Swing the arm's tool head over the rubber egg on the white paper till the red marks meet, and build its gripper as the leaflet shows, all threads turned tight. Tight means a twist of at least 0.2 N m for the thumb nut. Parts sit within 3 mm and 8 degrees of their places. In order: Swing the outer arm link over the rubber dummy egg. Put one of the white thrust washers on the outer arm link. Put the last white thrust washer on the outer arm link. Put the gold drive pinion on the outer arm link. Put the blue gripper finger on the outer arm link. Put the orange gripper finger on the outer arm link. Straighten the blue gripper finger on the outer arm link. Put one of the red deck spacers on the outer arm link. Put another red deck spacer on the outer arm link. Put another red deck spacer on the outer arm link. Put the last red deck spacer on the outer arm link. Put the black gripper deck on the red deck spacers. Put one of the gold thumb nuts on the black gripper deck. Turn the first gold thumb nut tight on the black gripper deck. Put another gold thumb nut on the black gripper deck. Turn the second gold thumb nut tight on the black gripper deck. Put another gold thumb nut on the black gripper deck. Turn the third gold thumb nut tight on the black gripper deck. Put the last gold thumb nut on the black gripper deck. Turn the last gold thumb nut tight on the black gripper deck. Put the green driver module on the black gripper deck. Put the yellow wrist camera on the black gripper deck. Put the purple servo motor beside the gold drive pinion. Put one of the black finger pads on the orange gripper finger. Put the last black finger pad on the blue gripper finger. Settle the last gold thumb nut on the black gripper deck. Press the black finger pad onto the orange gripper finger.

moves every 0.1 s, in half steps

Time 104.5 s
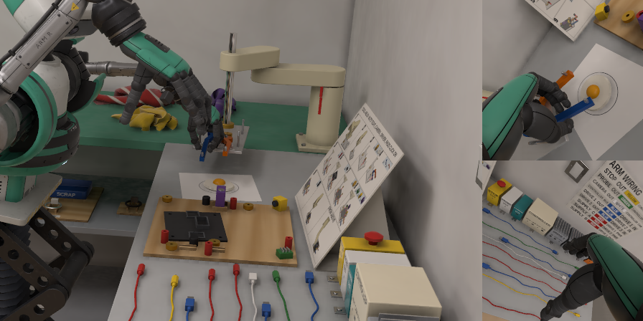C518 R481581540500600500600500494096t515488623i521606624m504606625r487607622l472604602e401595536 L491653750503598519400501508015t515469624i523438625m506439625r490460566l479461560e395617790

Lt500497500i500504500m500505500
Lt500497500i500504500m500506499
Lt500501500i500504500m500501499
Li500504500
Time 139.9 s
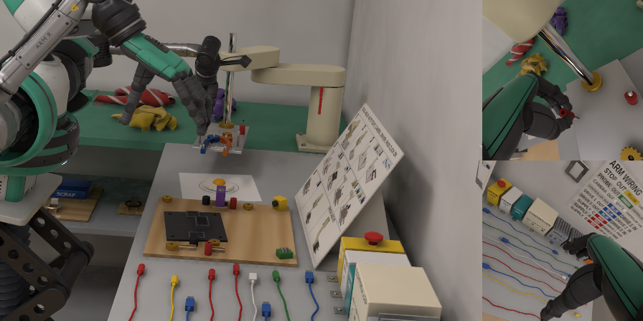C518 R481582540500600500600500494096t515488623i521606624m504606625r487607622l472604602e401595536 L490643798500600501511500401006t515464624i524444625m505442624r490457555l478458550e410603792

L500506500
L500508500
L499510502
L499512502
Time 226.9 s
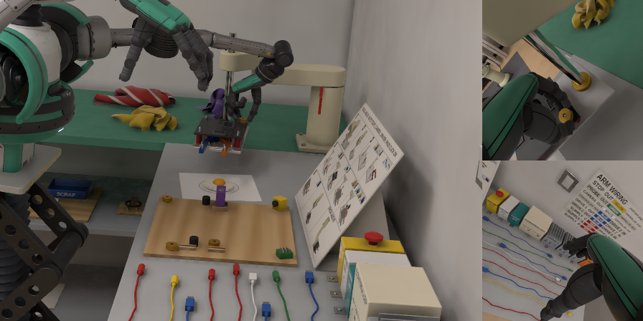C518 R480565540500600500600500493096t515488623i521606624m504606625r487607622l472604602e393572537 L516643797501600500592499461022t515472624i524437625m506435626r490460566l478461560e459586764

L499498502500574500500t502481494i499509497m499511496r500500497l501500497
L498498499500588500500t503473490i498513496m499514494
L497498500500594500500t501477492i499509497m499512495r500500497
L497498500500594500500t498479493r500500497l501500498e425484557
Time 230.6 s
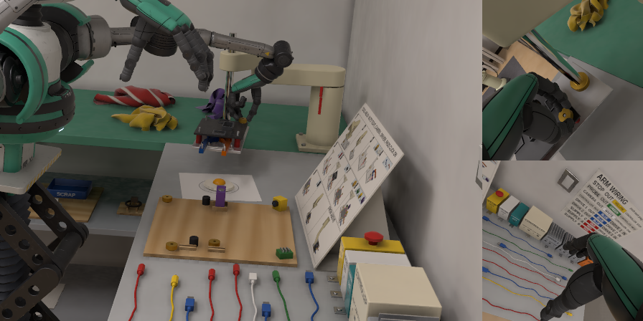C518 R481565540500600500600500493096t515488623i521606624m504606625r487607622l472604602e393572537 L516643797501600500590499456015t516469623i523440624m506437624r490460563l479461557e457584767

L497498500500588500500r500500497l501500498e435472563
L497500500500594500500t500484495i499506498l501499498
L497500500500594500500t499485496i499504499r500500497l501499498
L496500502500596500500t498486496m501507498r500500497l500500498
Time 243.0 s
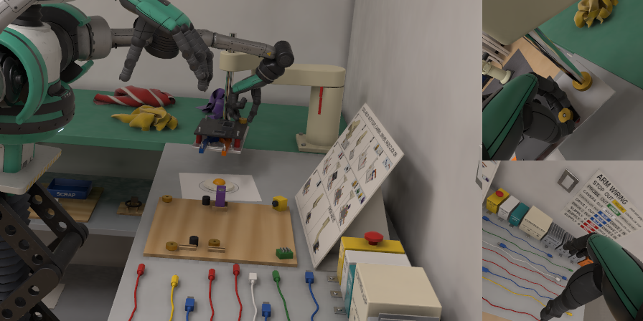C518 R480565540500600500600500493096t515488623i521606624m504606625r487607622l472604602e393572537 L516644796501600500593499464020t515471624i523436625m506436625r490460566l479461559e459585764

L499500502500576500500t502476491i499508497m500510495r500500497
L497498500500590500500t501477492l501500497
L497498500500596500500t500480493m500510496r500500497
Re500500500 L496498502500596500500r500500497l501499498e426486555
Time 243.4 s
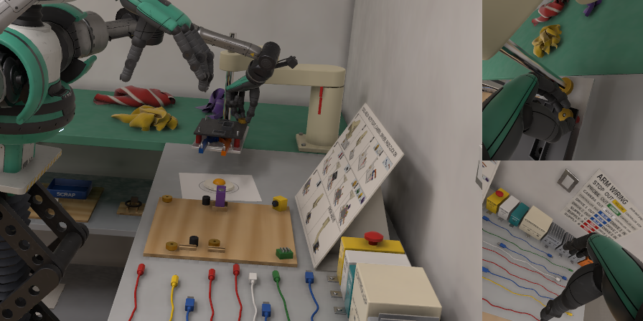C518 R481565540500600500600500493096t515488623i521606624m504606625r487607622l472604602e393572537 L516644796501600500555499417015t518468624i523439623m506437624r490460563l479461557e446580777

L496498502500594500500t498481493i499504499l500500498
L496498502500594500500t498482494m500509497r500500497l500500498
L496498502501584498500t497483494l500500498
L497498503501570498500t497488496i500503499m500506497
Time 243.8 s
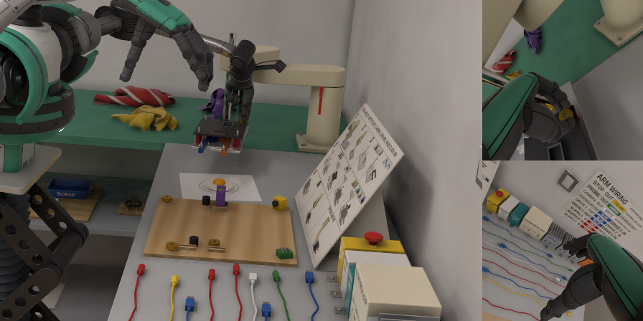C518 R480565540500600500600500493096t515488623i521606624m504606625r487607622l472604602e393572537 L516644796501600499492499400015t518468624i523439624m507437625r490460560l479460554e430581786

L496498505503544500500t499496499i500501500m500502499r500500501l500500501
L496498505500520500500t500501500i500499500m500499500
L499498504500504500500t500501500
L499496504500492500500t499501500i500498500m500498500
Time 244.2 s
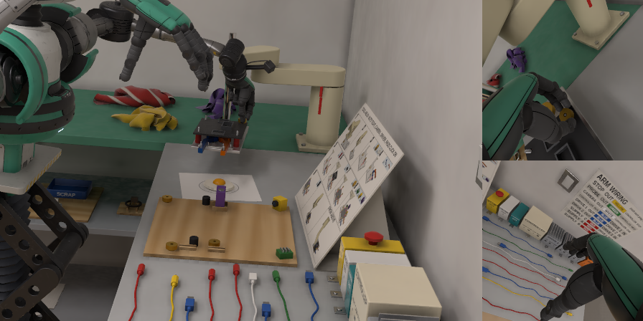C518 R480565540500600500600500493096t515488623i521606624m504606625r487607622l472604602e393572537 L516644796501600500472500404019t519470624i523438624m507436625r490460561l478460555e424583789

L499496504500468500500t499501500i500498500m500497500
L499498502500442500500t498504500i500495501m500495500r500500501l501500501
L502500501500422500500t497505500i500495501r500500502l500500502e570478465
L502500501499410502500t497506500i500495501m500497500r500499504l501501503
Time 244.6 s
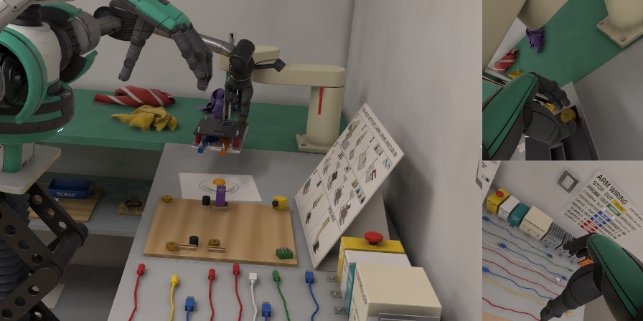C518 R480565540500600500600500493096t515488623i521606624m504606625r487607622l472604602e393572537 L516643797502600500509499400027t517474624i523433625m507431625r490460562l479460556e434580785

L502498501499406502500t498503500
L500500500499404502500t499501500r500500502l500500502
L500498500502404501500i500499500m500499500r500500502l500500502
L500498500502408501500t500496500i500502500m500502500
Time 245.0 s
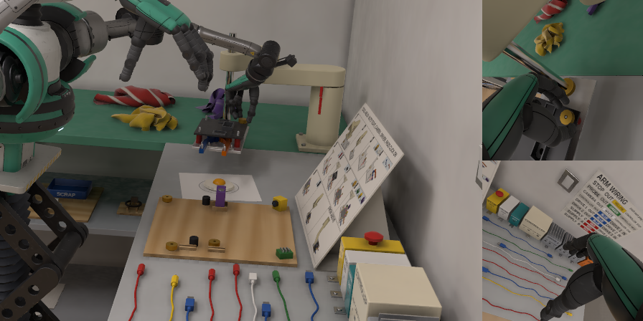C518 R480565540500600500600500493096t515488623i521606624m504606625r487607622l472604602e393572537 L516643797501600500571499430032t515477624i523430625m507430625r490460565l479461559e450581774

L500500500500418500500t500494500i500504500m500505500
L500500500500430500500
L500500500500458500500t499495500i500504500m500505500
L499502502t499500500i501500500m499500500
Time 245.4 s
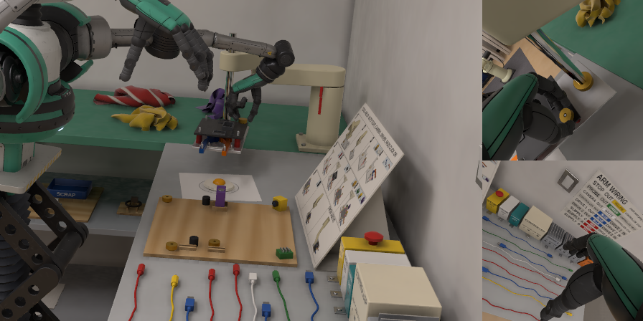C518 R480565540500600500600500493096t515488623i521606624m504606625r487607622l472604602e393572537 L516643796501600500596499472022t515472624i523435625m507435625r490460566l479461560e461586761

Lt500491498i500504499m499504499r500500499l500500499
L499500504500506500500t502482494i499508498m499508497r500500497l500500497
L500500503500528500500t502479493i499509497m500509496l501500497
L499500502500554500500t502479493i499507498m500509496r500500497
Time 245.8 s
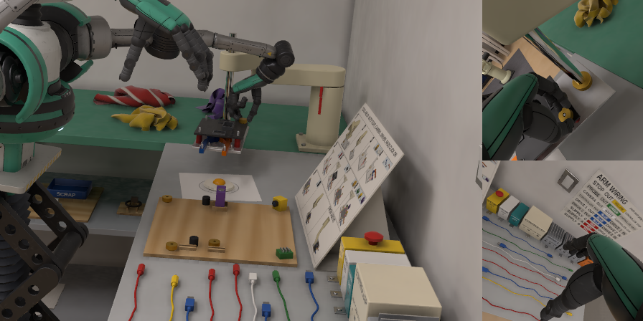C518 R480565540500600500600500493096t515488623i521606624m504606625r487607622l472604602e393572537 L516644796501600500594499465016t516469624i523439624m506436625r490460564l479461557e459585764

L496500502500578500500t501479493i499507498m500512496r500500497l501499497e441464565
L496500502500590500500t501478492i499507498m500512495
L496500502500596500500t500479492r500500497
L496500502500596500500t499481494i499504499m500510496r500500497l500500498
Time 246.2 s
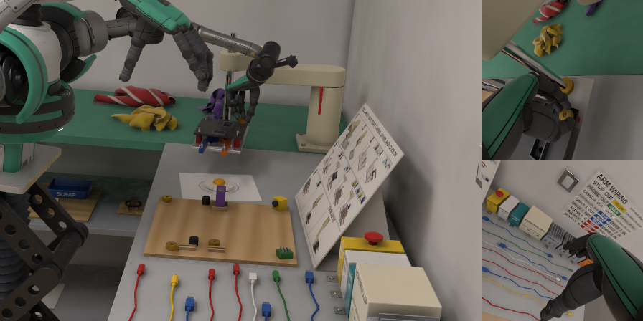C518 R480565540500600500600500493096t515488623i521606624m504606625r487607622l472604602e393571537 L516643796501600500556499417012t518466623i523442624m506437625r491460561l479460554e446579776

L496504502500596500500t497488496i499501500m500508497l500500498
L496506502502596501500t498489497i499501500r500499497l500500498
L496508502502586501500t498492497i500499500m500505498l500499498
L496506502502572501500t498494498i500499500
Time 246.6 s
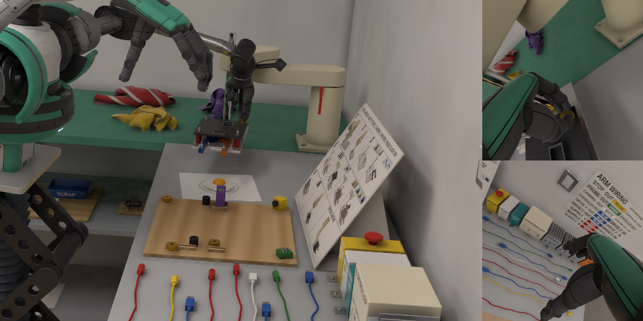C518 R480565540500600500600500493096t515488623i521606624m504606625r487607622l472604602e393572537 L516643796501600500493500400008t519464623i523443623m506438624r491459557l479460552e430581786

L496506505500546500500t497498499i501496501m500501499r499500502l500500501
L496506505500520500500t496507501i501491502m500496500r499501506l500501504
Lt496512502i501488502m500492501r500501505l500502507
L497502503500494500500t496513502m500491502
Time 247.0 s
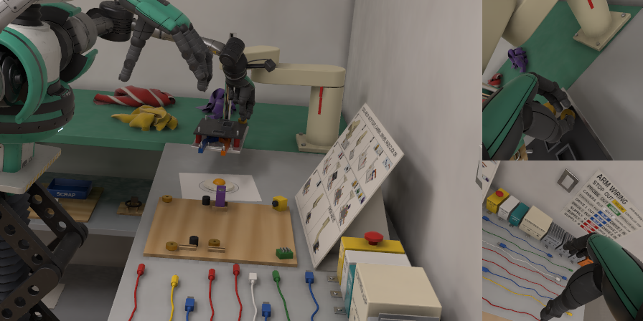C518 R480565540500600500600500493096t515488623i521606624m504606625r487607622l472604602e393572537 L516643796502600500473500404017t518466623i524435625m506435624r490460562l479461555e425583789

L497502503499468502500t496514502i500495500r500500502
L499502502500444500500t496510500i500498500m500498500r500500502l501500502
L503500500500424500500t499502500r500500502
L503498500499410502500t500498500r500500502l500500501
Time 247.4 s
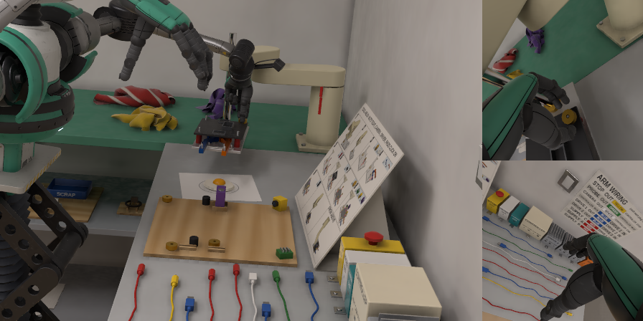C518 R480564541500600500600500494096t515488623i521606624m504606625r487607622l472604602e393572537 L516643797502600499509499400036t514480624i524430625m506430625r490460564l479461559e433581785

L501498498499404502500r500500502
L500498500502404501500
L500500500502406501500
L500500500499408502500
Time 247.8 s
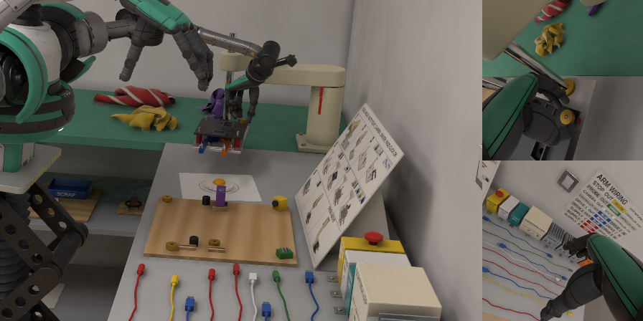C518 R480565540500600500600500493096t515488623i521606624m504606625r487607622l472604602e393572537 L516643797501600500571499430033t515477625i524430625m506430625r490460566l478461560e450581774

L500500500499416502500
L502498501500430500500
L499498502500460500500
L499498502500486500500
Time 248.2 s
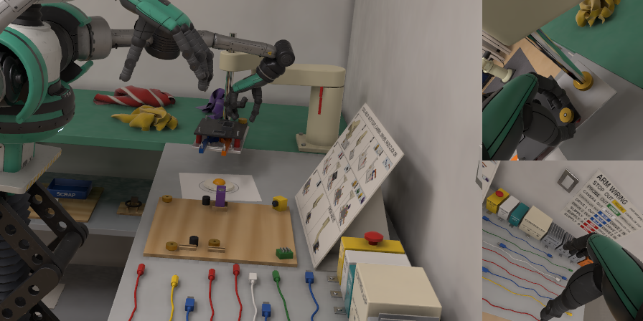C518 R481565540500600500600500493096t515488623i521606624m504606625r487607622l472604602e393572537 L516643796501600499596499472033t515477625i524430625m506430625r490460566l478461560e461586762

hold
hold
L499504502t500496500i500503500m500502500
L499506502t500494500i500505500m500505500
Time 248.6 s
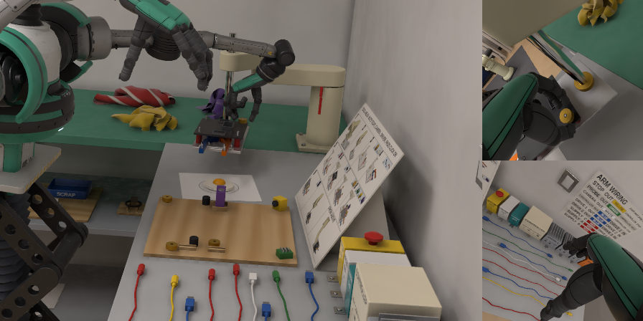C518 R480565540500600500600500493096t515488623i521606624m504606625r487607622l472604602e393572537 L516643796501600499596499472032t515477625i524430625m506430625r490460566l478461560e461587761

Li500505500
Lt500495500i500505500m500505500
Lt500499500i500501500m501500500
L500500500500504500500t501492498i499503499m500502499r500500499l501499499
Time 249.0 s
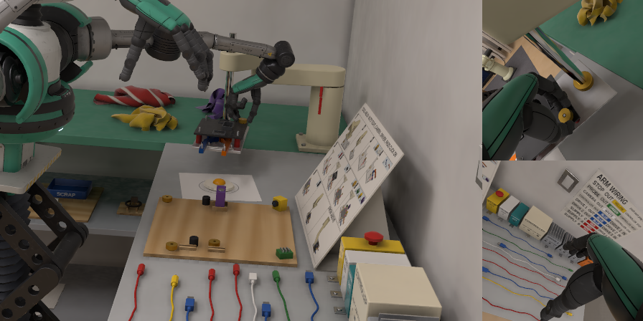C518 R480565540500600500600500493096t515488623i521606624m504606625r487607622l472604602e393572537 L516644796501600500596499472022t515472625i524436625m506435625r490460566l478461560e461587761

L500500500500528500500t502485495i499505498m500505497r500500497l501500497
L499498502501556498500t501491497i499502499m500503499
L496498502501576498500t500492498i500502500m500504499r500500497l501500497
L496498502500588500500t499489496i500502499m500506498r500500497l501500497
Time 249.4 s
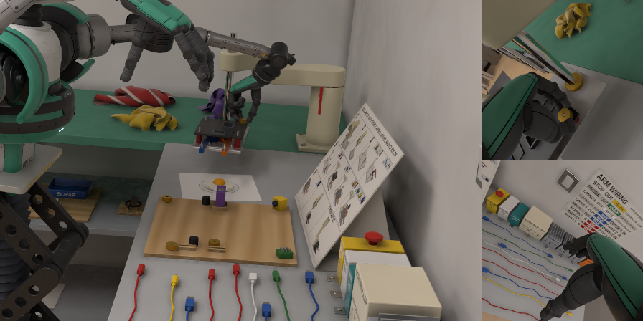C518 R481565540500600500600500493096t515488623i521606624m504606625r487607622l472604602e393571537 L516644797502600500581499441017t517469624i523438624m506436624r490460563l479461557e453583771

L497498500500594500500t499485496i500504499m500506498r500500497
Re500502500 L496498499500596500500t497483495i499504499r500500497l500500498e426486555
L496498499500596500500t497483494i499504499m500506498r500500497l500500498
L494498500502596501500t497482493i499505498m500507497l500499498
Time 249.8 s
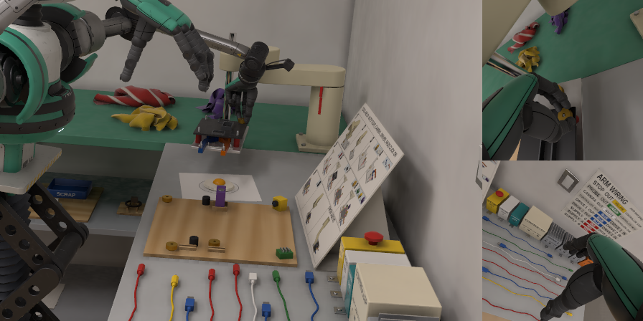C518 R481565540500600500600500493096t515488623i521606624m504606625r487607622l472604602e393572537 L516644796501600499524499403014t518467624i523440624m506436624r491460559l479461554e438580782

L496498502503586500500t496485494i500504498r500499498l500499498
L495498503501570498500t496489497i500503499m500505498
L496498502498544499500t499496499i500501500m500502499r500500501l500500501
L497498503500520500500t500501500i500499500m500499500
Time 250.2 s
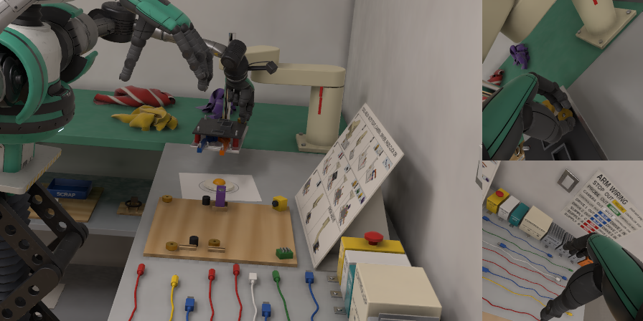C518 R480565540500600500600500493096t515488623i521606624m504606625r487607622l472604602e393572537 L516644796501600500475500403015t519468624i523439624m507436624r491460558l479460552e425583788

L499496502500504500500t500501500i499499500m500499500l500501501
L499494502500492500500t499502500i499498500m500498500
L499496502500468500500t499502500i500497500m500497500
L499500502500444500500t499505500i500494500m500495500r500500501l500500501
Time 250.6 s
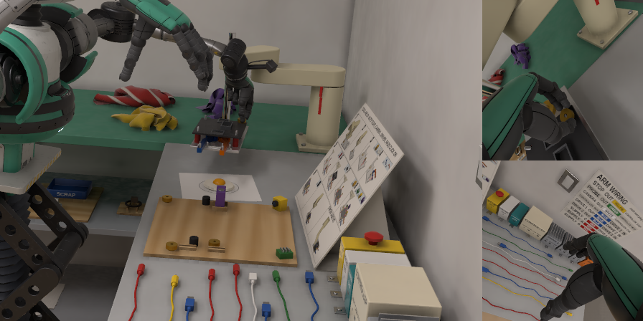C518 R480565540500600500600500494096t515488623i521606624m504606625r487607622l472604602e393572537 L515643797501600500482500402020t519471624i522437624m507434624r491460559l479461553e427583788

L502500501500424500500t497506500i501494501r500500503l500500503
L503500500499410502500i501495501r500500504e576482457
L503498500499406502500i501497501m500499501l501501503
L502498501500404500500l500500502
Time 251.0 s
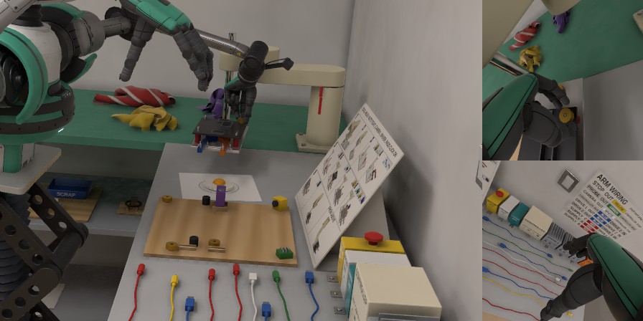C518 R480565540500600500600500493096t515488623i521606624m504606625r487607622l472604602e393572537 L516643797501600499542499409031t516476624i524431625m507430625r491460563l479461556e442580780

L500498500500404500500t499501500r499500502
L500498500500408500500t499498500i500502500m500502500r499499503l500499503
L500500500499416502500t499496500i500504500m500505500
L500500500499430502500i500504500m500505500
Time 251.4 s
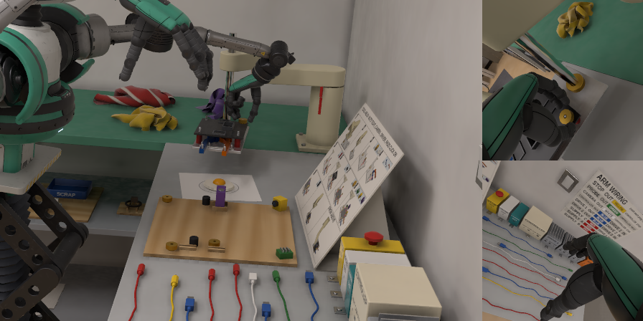C518 R480565540500600500600500493096t515488623i521606624m504606625r487607622l472604602e393572537 L516643797501600499589499455028t515475624i524432625m507432625r490460566l479461559e457584767

L500502500500460500500t500497500i500504500m500505500
L499502502t500497500i500504500m500504500
L497500503500498500500t500497500
L497500503500504500500t500497500m500500499
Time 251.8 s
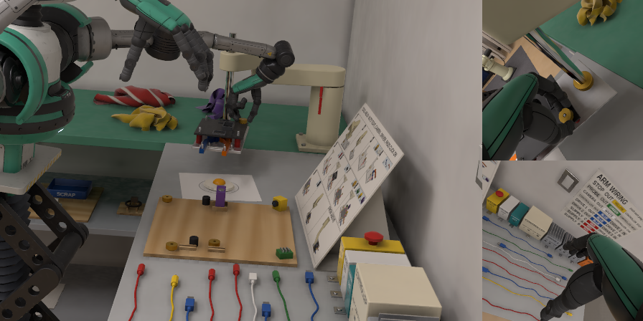C518 R480565540500600500600500493096t515488623i521606624m504606625r487607622l472604602e393572537 L516644796501600499596499472020t515472624i524437625m507436626r490459566l479461560e461587762

L500500503500528500500t500496500i500501500m500503499l500500499
L502500501501556498500t501487496i499506498m499507497r500500498l500500498
L499500502501578498500t502481494i499508497m499510496r500500497l501500497
L497500500500590500500t501483494
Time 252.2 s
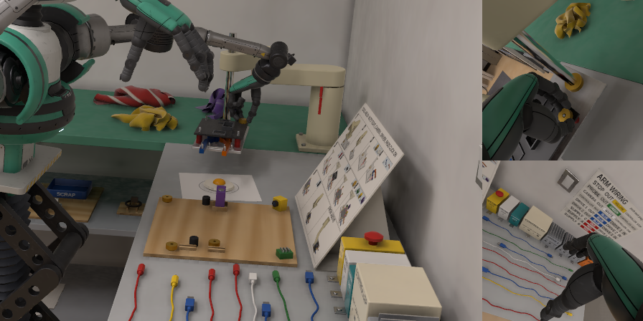C518 R480565540500600500600500493096t515488623i521606624m504606625r487607622l472604602e393572537 L516644797502600500580499440015t517469624i523441624m506437625r490459564l479461558e453583771

L497498500502594501500t499483495i499505499m500511497r500500497l501499497e433476556
L497498500502594501500t498485495m500510497r500500497
L497498500500594500500t497485495i499504499m500509497l500500498
L496500502500594500500t496487496i499502499m500507497r500500497l500500498
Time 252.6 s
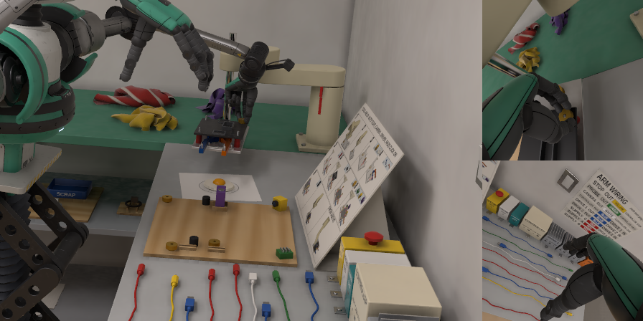C518 R481565540500600500600500493096t515488623i521606624m504606625r487607622l472604602e393572537 L516644796501600500524499403015t518469624i523441624m506438625r490459561l479460555e438580782

L496500502500586500500t495490497i500501499m500506497l500500498
L496500502500570500500t496493498i500501500m500504498
L496500502501544498500t499498499i500501500m500502499r500500501l500500501
L496498505501518498500t501500500i500501500m500501500
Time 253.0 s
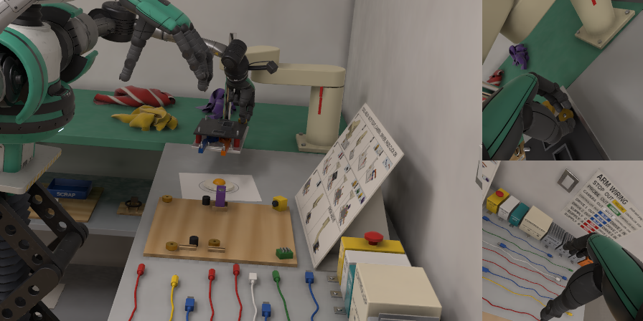C518 R480565540500600500600500493096t515488623i521606624m504606625r487607622l472604602e393572537 L516644796501600500474500403016t518470624i524440625m506437625r490460559l479460554e425583788

L496498505500502500500t500501500i500499500m500499500
L497496503500492500500t499502500i500498500m500498500
L497496503500468500500t499502500i499498500m500498500
L499498504499442502500t498506500i500493500m500493500r500500501l501500501
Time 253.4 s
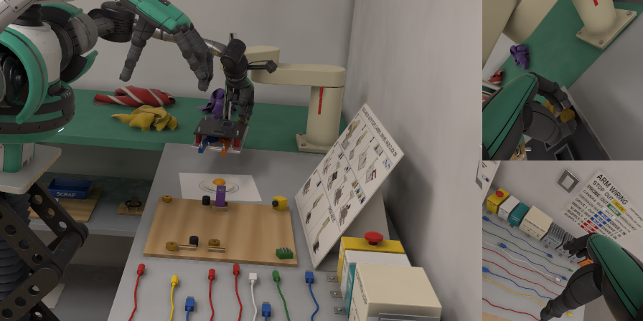C518 R480565540500600500600500494096t515488623i521606624m504606625r487607622l472604602e393572537 L516643796502600500481500402021t519473624i524438625m506435625r490460561l478460555e427583788

L500500503499422502500t497506500i500492500r500500502l501501502
L502500501500410500500t497506500r500500504l501501503e582482457
L503500500500406500500t498501500l500501503
L502496501500404500500
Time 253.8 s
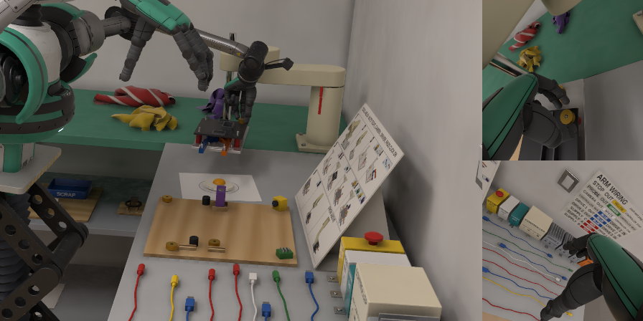C518 R480565540500600500600500493096t515488623i521606624m504606625r487607622l472604602e393572537 L516644797502600500542499409034t516479624i524430625m506429626r490460564l479461558e442580780

L500498500499404502500r500500502l500500502
L500498500499406502500
L500500500500416500500i500499501
L500500500500432500500
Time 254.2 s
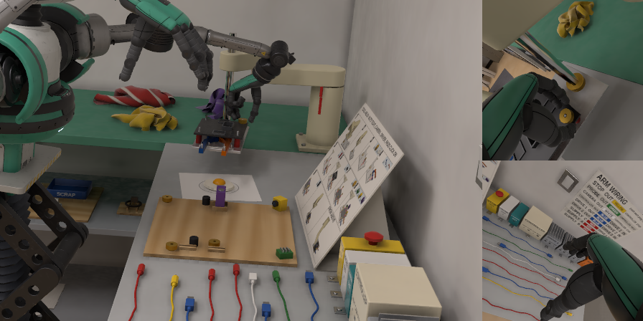C518 R480565540500600500600500493096t515488623i521606624m504606625r487607622l472604602e393572537 L516643796501600500590499456033t516477624i524430625m506429626r490460566l479461560e457584767

L499500502500460500500
hold
L499498502500498500500
hold
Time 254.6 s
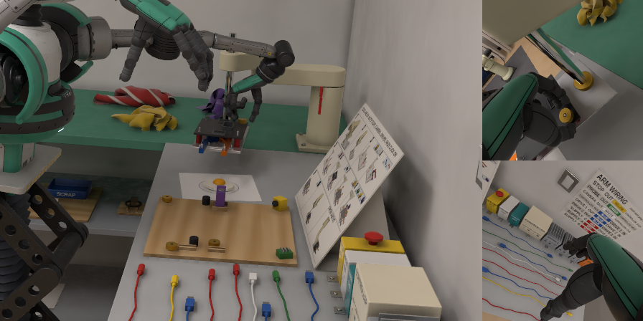C518 R480565540500600500600500493096t515488623i521606624m504606625r487607622l472604602e393572537 L516643796501600500596499472033t516477624i524429626m506429626r490460566l479461560e461586762

hold
Lt499498500i500504500m500503500
L502502501t499495500i500507500m500505500
Lm500505500
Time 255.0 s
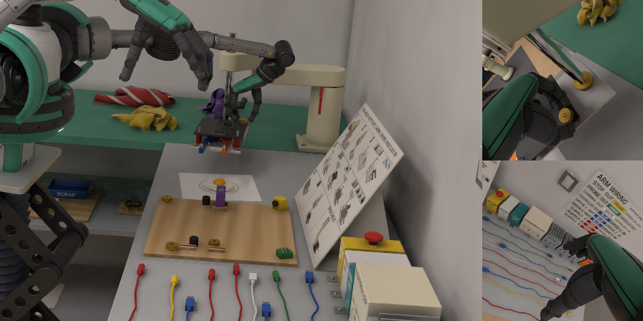C518 R480565540500600500600500493096t515488623i521606624m504606625r487607622l472604602e393572537 L516644797501600500596499472026t515475624i524434626m506433626r490460566l479461560e461587761

Lt500496500i500505499m500506499
Lt500496500
L500500500500504500500t500496500i500502500m500501500
L500500500500528500500t500497499i500502500m500502499
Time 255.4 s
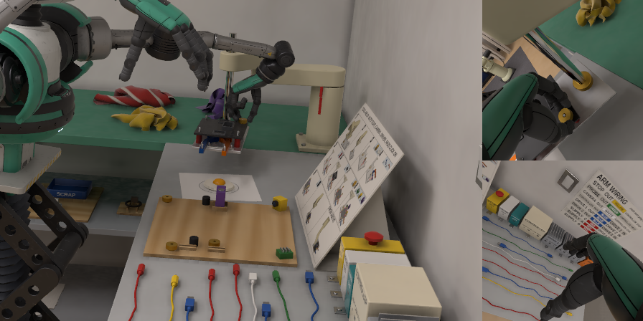C518 R480565540500600500600500493096t515488623i521606624m504606625r487607622l472604602e393572537 L516644797501600500595499469020t515471624i524438625m506435626r490460566l479461560e461587761

L500498500500556500500t501491497i499505499m500506498r500500498l500500498
L497498500500576500500t501485495i499508497m500509496r500500497l501500497
L497498500500588500500t501485495m500509496
L497500500501594498500t500483495i499507498m500509497r500500497l501499497
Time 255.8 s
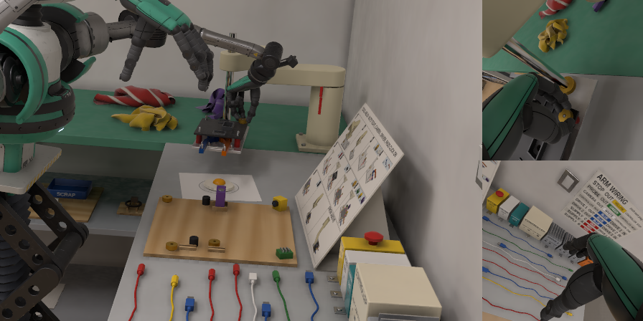C518 R480565540500600500600500493096t515488623i521606624m504606625r487607622l472604602e393572537 L516644796501600500563499422014t518469623i524442624m506438624r490460563l479461557e450581774

L497500500501596498500t498483494r500500497
L497498500500596500500t497483495l500500498e423496553
L497500500502594501500t497485495i499505498m500506497r500500497l500500498
L496500502502584501500t496488497i499504499m500506498l500500498
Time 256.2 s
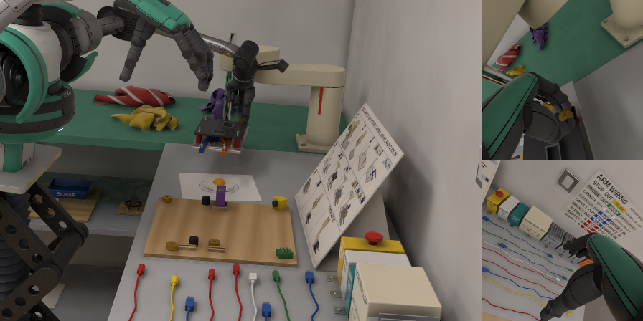C518 R480565540500600500600500493096t515488623i521606624m504606625r487607622l472604602e393571537 L516644796501600500499500400014t518469624i524442625m506438625r490460560l479460554e434581785

L496500502500570500500t497492498i499502499m500504499
L496500502500544500500t499497500i500501500m500501500r500500501l500500501
L496500505500518500500t500501500i500500499m500500499
L496498505500502500500i500499500m500499500
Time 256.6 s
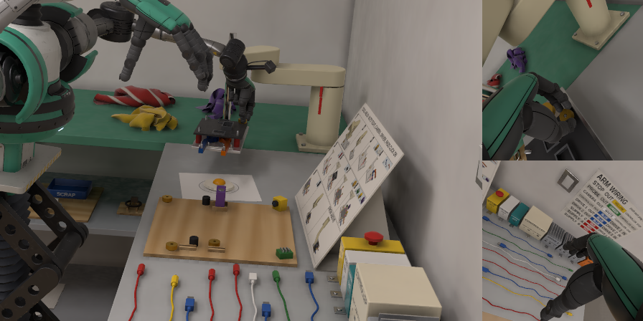C518 R480565540500600500600500493096t515488623i521606624m504606625r487607622l472604602e393572537 L516644796501600500472500404017t519471624i524440625m506437625r490460560l479460554e425583789

L497496503500492500500t499502500m500498500
L497498503500468500500t499502499i500498500m500497500
L500500503500442500500t499505500i500493500m500494500r500500501l500500501
L502500501500422500500t497506500i500491500r500500502l501501502e571478469
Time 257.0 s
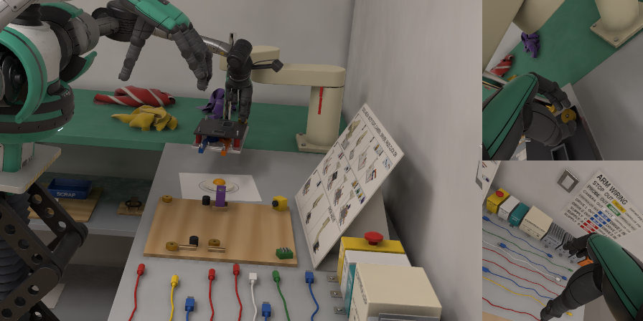C518 R480564540500600500600500493096t515488623i521606624m504606625r487607622l472604602e393572537 L516643797502600500501500400026t518475624i524436625m506432625r490460561l478460555e430582787

L503500500500410500500t497506500m500496500r500499503l500501504
L502498501500406500500t498502500r500499503
L500498500499404502500t499499500r500500502l500500502
L500498500499404502500r499500502l500500501
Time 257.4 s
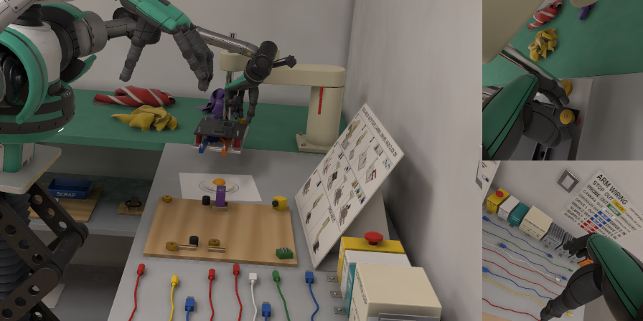C518 R480565540500600500600500493096t515488623i521606624m504606625r487607622l472604602e393572537 L516643797502600500565499424033t516477624i524430625m506430625r491459564l478461559e446580777

L500500500499406502500t499497500i500501500m500502500r500501502
L500500500500416500500t500495500i500503500m500505500r500500502l500500501
L502500501500432500500t500496500r500500501
L499500502500460500500t500496500i500503500m500505500
